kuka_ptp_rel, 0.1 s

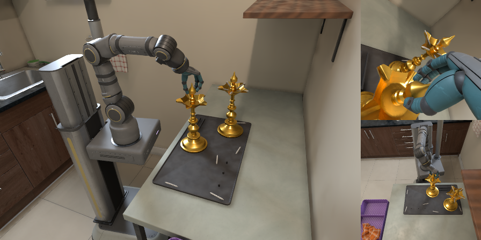R joints 3 -15 -12 104 30 72 -63, 391 -1 277, 0 0 -100, 72 69 0, 28, tips 13 19 104, 20 59 105, 5 59 104. Torso joints 465. Base. Camera 543 -799 660, -21 81 -54, 98 21 -6

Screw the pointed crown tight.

PTP_REL {A1 -0.43, A2 5.00, A3 -1.12, A4 -5.12, A5 1.20, A6 7.97, A7 -10.30}
GRIP(28.1)
